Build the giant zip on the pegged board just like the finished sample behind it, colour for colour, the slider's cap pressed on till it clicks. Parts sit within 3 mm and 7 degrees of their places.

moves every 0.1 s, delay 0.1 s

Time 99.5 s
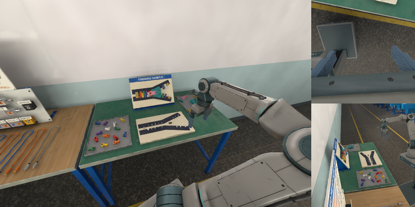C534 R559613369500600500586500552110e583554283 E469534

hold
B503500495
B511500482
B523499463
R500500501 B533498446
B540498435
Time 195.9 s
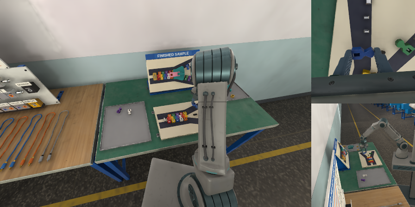C549 R572653381499600500553501415044e538542319 E512549

R512505500
hold
hold
hold
R500504500500501499500
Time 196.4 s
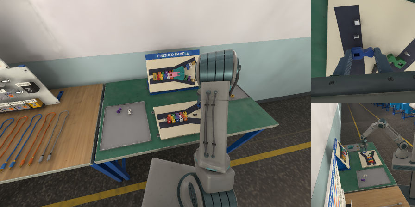C549 R580655381499600500550501414044e542544322 E512549

R500508500
R500510500500500499500
R500509500
R500508499
R500507500
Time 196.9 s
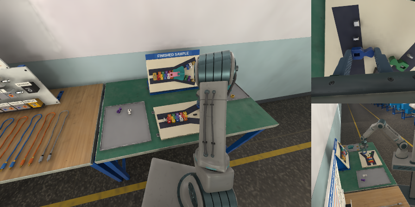C549 R580659381501600500550500413044e541545323 E512549

hold
hold
R500500500
hold
R500500500500500500510
hold
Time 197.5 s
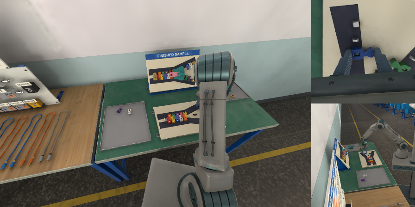C549 R580661381501600500550500413044e542546324 E512549

hold
hold
R500498500
R499492500
R494484500500498500500
R476481499500489500500
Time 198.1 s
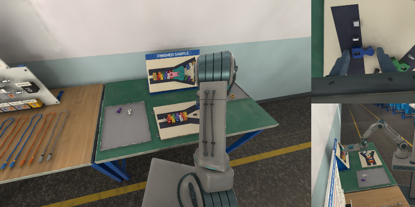C549 R579659381501600500550500413054e541546323 E512549

R456482499500480500500
R442486499500474500500
R437490499500472500500
R435494499499471500500
R435495499500470500500
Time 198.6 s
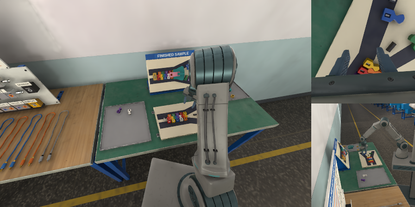C549 R554651380500600501579500439054e534539315 E512549

R435496499500470500500
R436497499500471500500e479499492
R436498499500471500500e478502494
R435498499500471500500
R436499499500471500500
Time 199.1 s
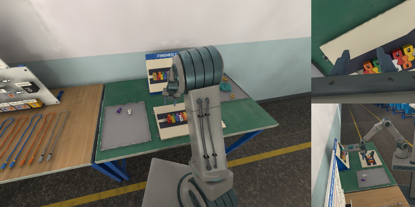C549 R521650380501600501599499488054e523537310 E512549

R435500499500470500500
R435501499500470500500
R435501499500471501500
R436501499499471501500
R436502500500471500500
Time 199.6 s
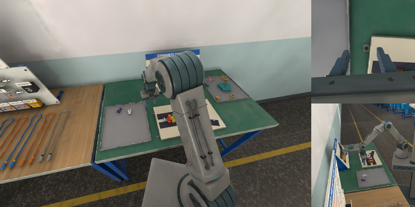C549 R487650379500600500592499539054e513541310 E512549

R436503500500471500500
R435504499500471501500
R436505499500471501500
R436507499500471501500
R439510499500472500500e470532509
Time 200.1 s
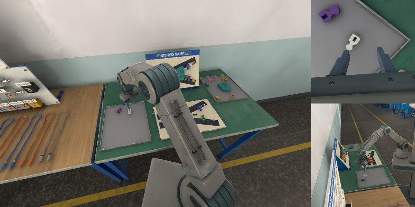C549 R454652378500600500560500580054e501551315 E512549

R444512500500475500500e470534508
R459513500500482501500
R476513500500489501500
R491508500
hold
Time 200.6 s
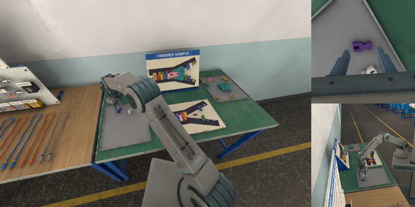C549 R432658378500600499529500596054e489566319 E512549

hold
hold
hold
hold
R501507500501499500500
R501514500
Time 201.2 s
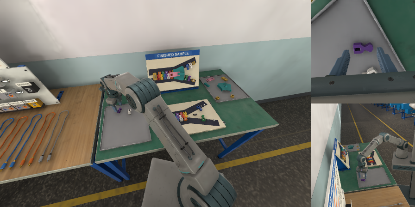C549 R432659378500600500529500596054e489567319 E512549

R500517500
R500513500
R500507500
R500502500
hold
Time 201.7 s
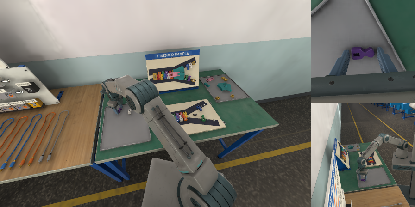C549 R432665378500600500529500596054e488569320 E512549

hold
R500500500500500500460
R500500500500500500460
R500500500500500500490
R500500500500500500490
R501495500500500500490
R501486500
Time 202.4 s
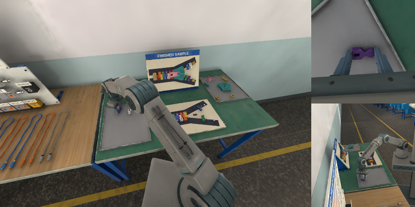C549 R432665378500600500529500596044e488569320 E512549

R513478498
R535476496500499500500
R555479493500498500500
R564484491500498500500
R567489490500498500500
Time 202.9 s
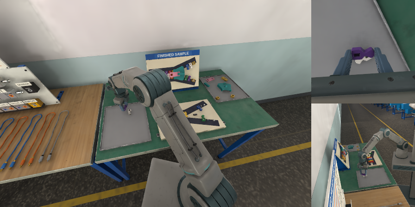C549 R447655376500600501527499596044e496557317 E512549

R568492491499497499500
R569494491499497499500
R568495491
R568496491500498500500
R568496491500497500500e531482486
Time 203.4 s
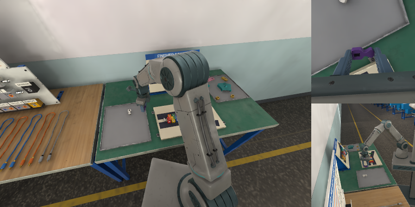C549 R483651372500600500523500597044e517541311 E512549

R568497491
R568498491499498499500
R569499492499498499500
R569499492500497500500
R568500491500497500500
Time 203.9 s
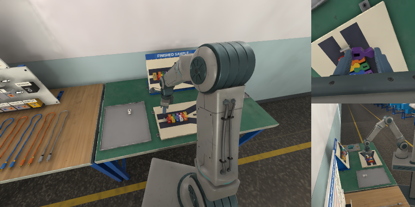C549 R518650368500600500519500598044e533532305 E512549

R568500491
R568501491500498499500
R568502491500497499500
R568503491
R568503492499498500500
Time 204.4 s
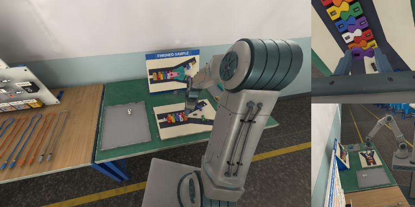C549 R553651363500600500514500599044e547530301 E512549

R567505492500498500500
R565507492500498500500
R554508493500498499500e520506506
R537509495
R518508497
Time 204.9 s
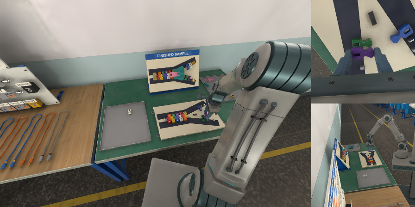C549 R584654359500600499510501599044e561532302 E512549

R507504499500500500500
hold
hold
hold
hold
R500504500
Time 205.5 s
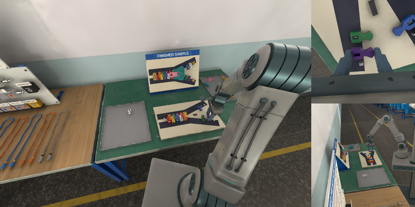C549 R587656359500600499510501599044e563533303 E512549

R500509500
R500511500
R500509500
R500507500501500500500
R500507500
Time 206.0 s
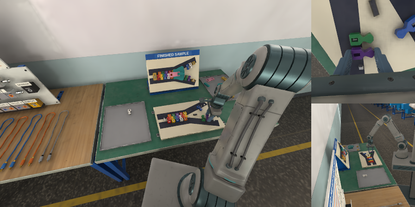C549 R587660359500600499510501599044e564535305 E512549

hold
hold
hold
R500500500500500500510
hold
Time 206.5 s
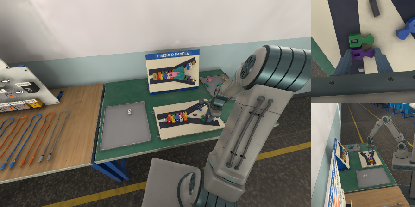C549 R587661359500600500510500599049e565535306 E512549

R500499500
R499491500500501500500
R495483500500503500500
R476480502500514500500
R455482505500527500500
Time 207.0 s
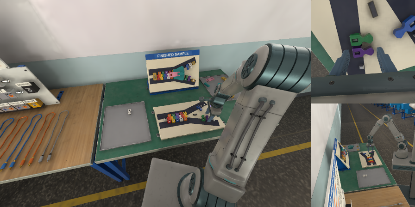C549 R586657359500600500514500599054e563534304 E512549

R440486507499535500500
R436490507499538500500
R435493508499539500500
R434495507500540500500
R434496508500540500500
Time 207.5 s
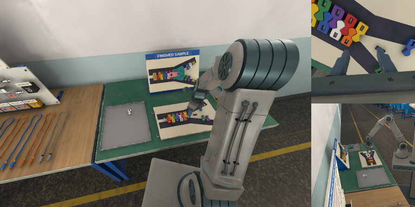C549 R555651363500600500570500571054e546530301 E512549

R435497507500540500500e464503500
R435499508499540500500e463505502
R434499508500540500500e464507502
R435500508500540501500e464508502
R435500508500540501500
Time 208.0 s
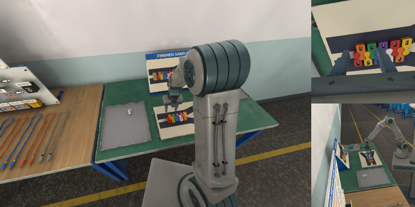C549 R521649366501600500600499508054e528531301 E512549

R435502507500540500500
R434503507500540500500
R434503507500540500500
R435503508500540500500
R435505508500540500500
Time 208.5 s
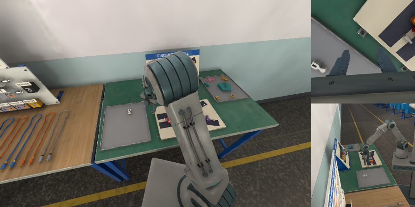C549 R487650370500600500581499441054e508538302 E512549

R436507508500539500500
R438510508500538500500
R443513507500535500500
R459514505501525500500
R476513503501515501500
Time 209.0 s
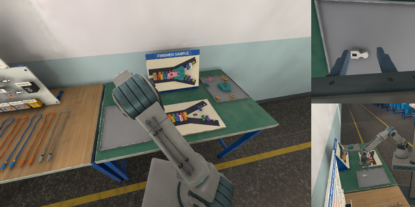C549 R456655374501600499528499404054e487552303 E512549

R491508502
R498503500500502501500
hold
R501499500
hold
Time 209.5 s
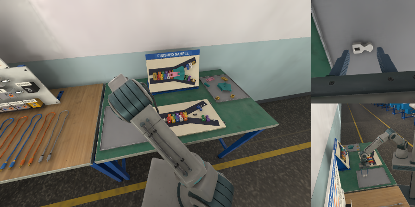C549 R452658374500600500520500402054e483557304 E512549

hold
R500506500500500499500
R501513500
R500516500
R501513500
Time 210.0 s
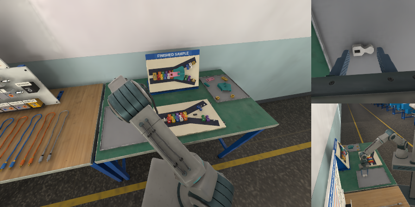C549 R452662374501600500520500402054e482558304 E512549

R501507500
hold
R500500500
hold
R500500500500500500460
R500500500500500500460
R500500500500500500460
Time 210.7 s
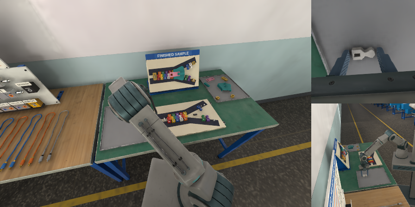C549 R452664374501600500520500402044e481560305 E512549

R500500500500500500490
R500498500500500500490
R501491500500500500490
R504483500e502492493
R522477501500499500500
R541476503500497500500
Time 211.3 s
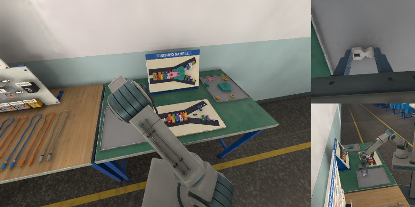C549 R453660374501600500520500402044e482558304 E512549

R557480505500496500500
R563486504500495500500
R564491504500495500500
R565492504500496500500
R565494505500496500500
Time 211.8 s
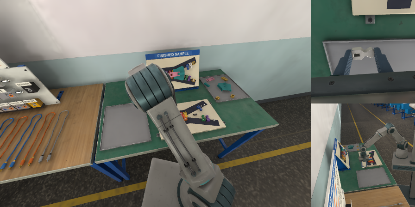C549 R483652377500600500527500404044e496546304 E512549

R565496505500495500500
R565497504500495500500
R565497504500496500500
R565498505500496500500
R565499505500495499500
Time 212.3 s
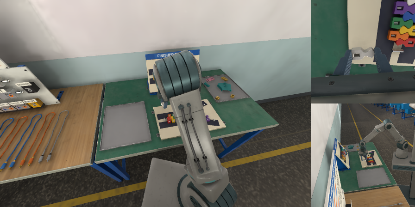C549 R516650379500600500535501406044e512540307 E512549

R565500504500495499500e525499511
R565500504500496500500e525501512
R565500505500496500500
R566502505500496500500
R565503504500495500500
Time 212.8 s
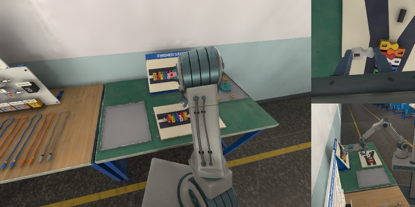C549 R550650382500600500542500409044e526539313 E512549

R565504505500495500500
R563506505500496500500
R557508504500496500500
R542509503
R526509502501498500500
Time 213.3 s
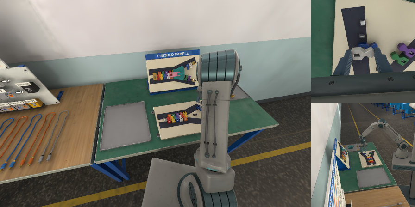C549 R581653384499600499549500413044e542544322 E512549

R511506501
hold
hold
hold
hold
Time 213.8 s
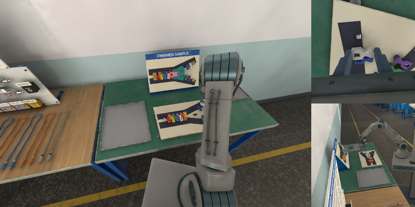C549 R586655384499600500550500414044e547546324 E512549

R500505499500500499500
R500509499
R500511500500500499500
R501509500
R500508500
R500507500
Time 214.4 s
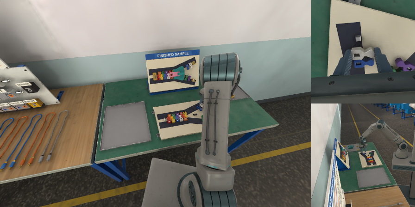C549 R586659384501600500550500414044e546548325 E512549

R500505500
hold
hold
R500500500500500500510
R500500500500500500509
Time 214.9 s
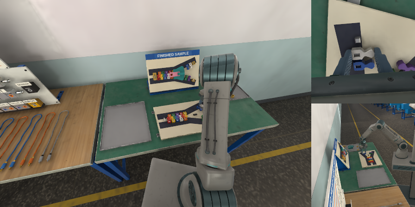C549 R586661384501600500550500414044e547549326 E512549

hold
hold
R500498500
R500491500
R500480500
R501464500
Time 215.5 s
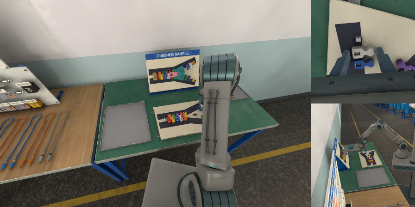C549 R586658384501600500550500414053e546548325 E512549

R500454499
R500458499
R500471500
R500486501
hold
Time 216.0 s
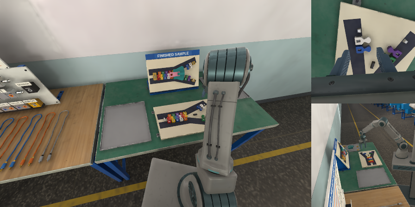C549 R586640384501600500550500414053e545541318 E512549

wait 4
B500500497
B500500491
B500500483
B500500475
R501500499 B500500468
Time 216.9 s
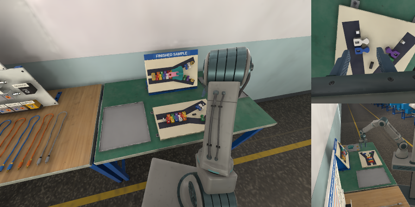C549 R586640384501600500550500414053e545540317 E512549

B500500462
B500500456
R501500500 B500500450
B500500445
R501500500500501500500 B500500439
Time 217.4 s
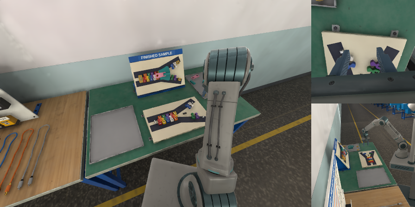C549 R586640384501600500550500414053e545540317 E512549

B500500434
B500500429
R501500500 B500500425
B500500421
B500500418
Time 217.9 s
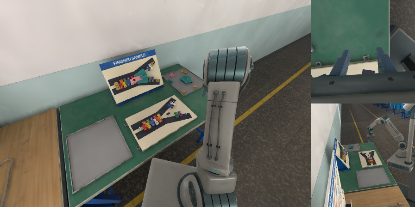C549 R586640384501600500550500413053e545541317 E512549

B500500415
B500500413
B500500411
B500500409
B500500409
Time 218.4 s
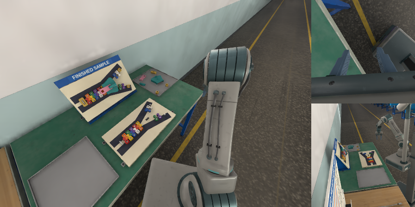C549 R586640384501600500550500413053e545541318 E512549

R501500499 B500500409
B500500410
B500500410
B500500412
B500500414
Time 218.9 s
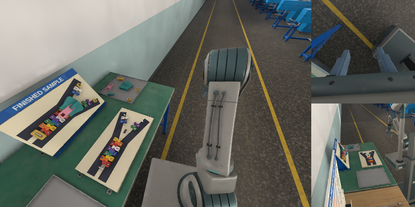C549 R587640384501600500550500413053e545541317 E512549

R499499500 B500500417
B500500420
B500500424
R500500500 B500500429
B500500433
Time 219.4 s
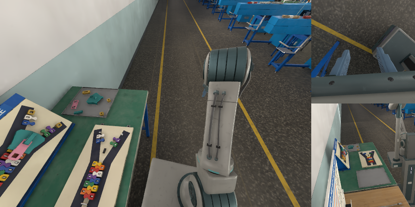C549 R586640384501600500550500413053e545540317 E512549

B500500439
B500501444
R499500500 B500501450
B501501456
B501501462
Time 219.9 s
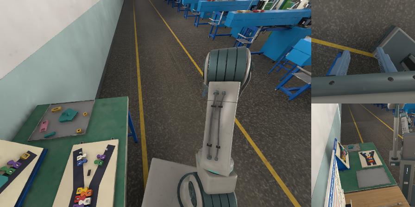C549 R586640384501600500550500413053e545540317 E512549

B500501469
B500501476
B500501483
R499500501500499500500 B500501490
B501501497
